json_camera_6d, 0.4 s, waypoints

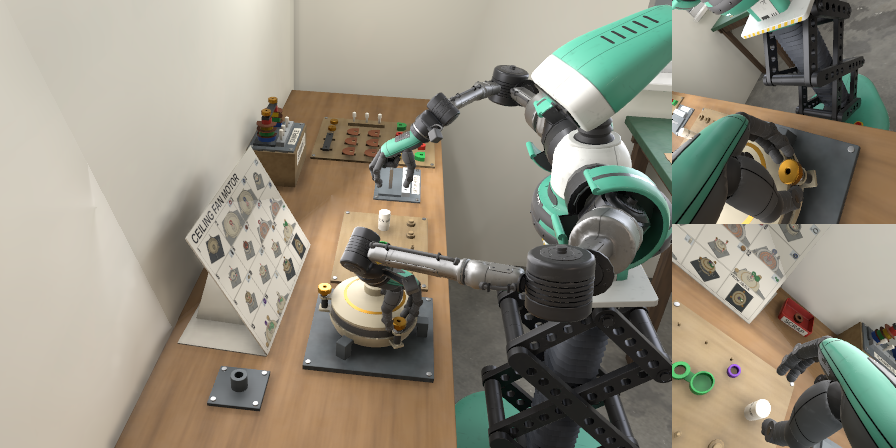R 143 -106 1672, -3 86 51, -99 -8 7, 51, tips 15 14 124, 23 80 125, 6 80 125, -10 40 66, -22 39 60. L 121 185 1281, -3 86 50, -73 32 -61, 34, tips 15 -23 124, 24 -72 126, 6 -72 125, -10 -41 62, -22 -40 55. Base. Camera 926, 3 -85 -52
{"right": {"position": [0.143, -0.106, 1.672], "rotation": [-0.096, 0.510, -0.855, -0.995, -0.077, 0.065], "gripper": 0.051, "thumb": [0.015, 0.014, 0.124], "index": [0.023, 0.080, 0.125], "middle": [0.006, 0.080, 0.125], "ring": [-0.010, 0.040, 0.066], "little": [-0.022, 0.039, 0.060]}, "left": {"position": [0.121, 0.185, 1.281], "rotation": [0.686, 0.388, -0.616, -0.727, 0.325, -0.605], "gripper": 0.034, "thumb": [0.015, -0.023, 0.124], "index": [0.024, -0.072, 0.126], "middle": [0.006, -0.072, 0.125], "ring": [-0.010, -0.041, 0.062], "little": [-0.022, -0.040, 0.055]}, "base": [0.000, 0.000, 0.000]}

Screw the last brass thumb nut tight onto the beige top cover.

{"right": {"position": [0.143, -0.105, 1.671], "rotation": [-0.096, 0.510, -0.855, -0.995, -0.077, 0.065], "gripper": 0.051, "thumb": [0.015, 0.014, 0.124], "index": [0.023, 0.080, 0.125], "middle": [0.006, 0.079, 0.125], "ring": [-0.010, 0.040, 0.066], "little": [-0.022, 0.039, 0.059]}, "left": {"position": [0.123, 0.185, 1.280], "rotation": [0.996, -0.016, 0.089, 0.085, 0.507, -0.858], "gripper": 0.034, "thumb": [0.015, -0.022, 0.124], "index": [0.024, -0.072, 0.126], "middle": [0.006, -0.072, 0.125], "ring": [-0.010, -0.041, 0.065], "little": [-0.022, -0.039, 0.059]}, "base": [0.000, 0.000, 0.000]}
